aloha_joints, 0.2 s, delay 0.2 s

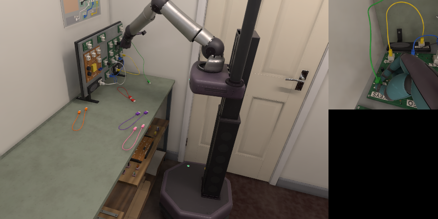R joints 13 59 -25 72 -40 11 -106, 662 -437 1135, 57 -82 -4, -4 2 -100, 0, tips 17 35 124, 16 57 126, 7 45 62, -10 43 56, -21 42 50. Torso joints 865. Base. Camera 144 1252 1667, 9 -84 -53, -99 -15 7
[0.224, 1.036, -0.444, 1.257, -0.704, 0.192, -1.848, 0.00, 0.017, 0.035, 0.124, 0.016, 0.057, 0.126, 0.007, 0.045, 0.062, -0.010, 0.043, 0.056, -0.021, 0.042, 0.050, 0.865, 0.000, 0.000, 0.000]

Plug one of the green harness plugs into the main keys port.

[0.156, 1.100, -0.533, 1.201, -0.710, 0.228, -1.781, 0.00, 0.018, 0.063, 0.112, 0.022, 0.028, 0.112, 0.007, 0.045, 0.062, -0.010, 0.042, 0.056, -0.021, 0.041, 0.052, 0.865, 0.000, 0.000, 0.000]
